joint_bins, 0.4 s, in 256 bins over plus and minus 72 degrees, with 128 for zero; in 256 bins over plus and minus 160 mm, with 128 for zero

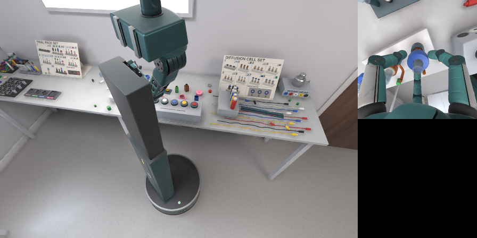R joints -90 25 81 -12 -69 -163, 99 507 129, 0 0 -100, -29 -96 0, 53, tips 0 -35 153, 30 17 152, -31 18 153. Torso joints 835. Base. Camera -263 -488 986, 38 49 -79, 77 -64 -3

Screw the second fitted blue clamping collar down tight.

128 128 129 128 128 128 78 128 133 128 125 127 129 132 125 128 128 128 128 128
